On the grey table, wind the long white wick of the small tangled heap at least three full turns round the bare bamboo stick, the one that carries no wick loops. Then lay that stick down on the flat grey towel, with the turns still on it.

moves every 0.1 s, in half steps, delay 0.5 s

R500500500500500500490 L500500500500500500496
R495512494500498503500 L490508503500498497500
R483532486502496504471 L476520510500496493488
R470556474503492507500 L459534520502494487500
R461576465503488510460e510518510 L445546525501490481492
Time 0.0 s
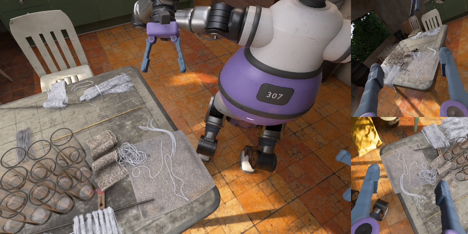C553 R492594362500573432402513513100e467602458 L588597289413509549549529582100e675632319

R461586462505488511460e507516505 L437552526501490478500
R464590465505490511460e505516503 L437554526503490478492
R474596471503492510500e508516503 L439552528502488480500
R486600478503494507492 L439552528501488478492
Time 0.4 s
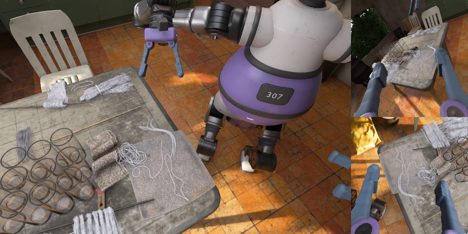C553 R488601358500574433401510510099e468603460 L583601291412514546548526584088e674634320

R499604484502496504500e510516507 L439552528501488478500
R510604490502498504494e510522507 L437552526501488478493
R518602496502498501500e508514506 L439552528502490480500
R521602498503500500495e502504501 L439552528502490480492
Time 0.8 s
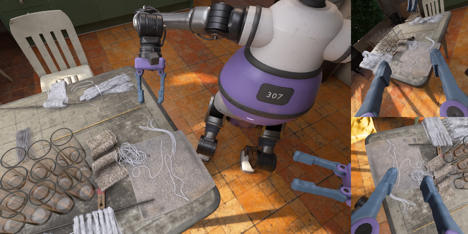C553 R481621351500576435400502502041e469607461 L569613297412527539545517588072e671636321

R523602499e498502496 L439554528501488478500
R523602499502500501497e494502488 L439554528501488478495
R519590501e493504485 L447546523501490481500
R514570500 L457536519502492484500
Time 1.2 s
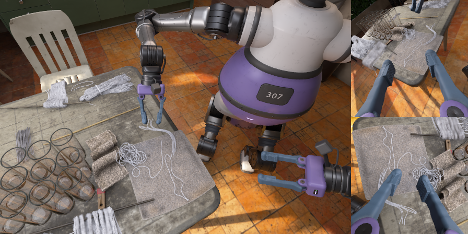C553 R482641348500577437400500500030e470610461 L556623302415540533540510591058e667636320

R510542500501500498500 L475522511
R506516499 L492508504500498497500
hold
hold
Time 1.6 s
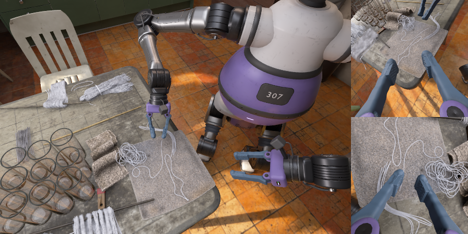C553 R487664348500579438400499500022e470610460 L543635309420553527533502594045e658635320

R499500502500500500487
R499502502
R500506500
R500510500
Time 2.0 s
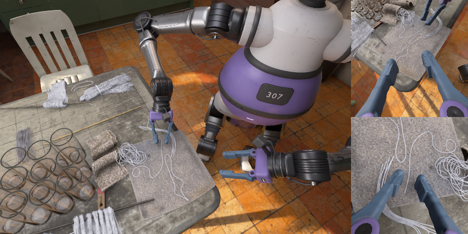C553 R488672348500579438400500500022e470612458 L538639311422557525530500595045e653635321

R498510499500502500500
R498510499
R499510502500502500500
R499510502
R500512500
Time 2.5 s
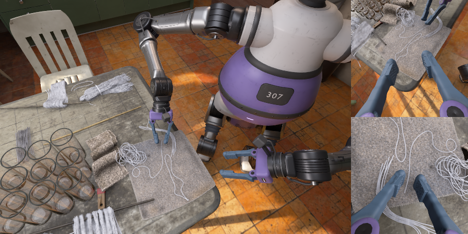C553 R488673348500579438400500500008e470613458 L538639311422557525530500595045e653635321

R500512500
R500510500
R500510500
R500510500
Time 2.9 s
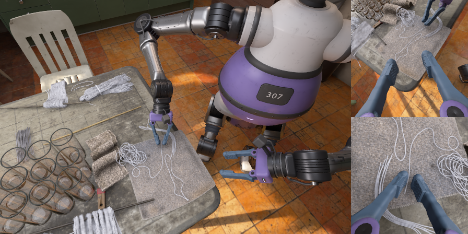C553 R488675348499579438400500501008e471614458 L538639311422557525530500595045e653635321

R500510500
R500510500e498500499
R500512500
R500500500
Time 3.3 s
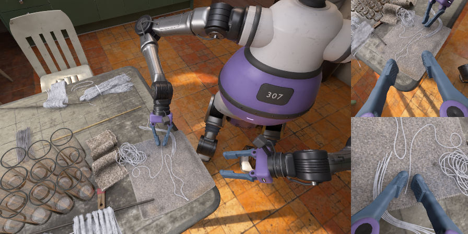C553 R488677348499579438400500501008e471616458 L538639311422557525530500595045e653635321

R499500502
hold
hold
hold
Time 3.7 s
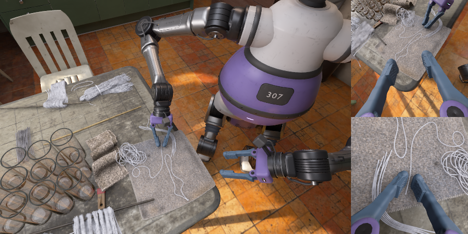C553 R488679348499578438400500501008e471616458 L538639311422557525530500595045e653635321

hold
R500504500
R500506500
R499506502
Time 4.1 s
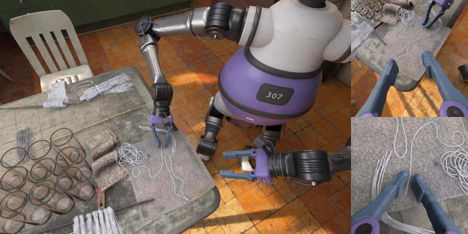C553 R488679348499579438400500501008e471616458 L538639311422557525530500595045e653635321

hold
hold
R499506502500500500495
hold
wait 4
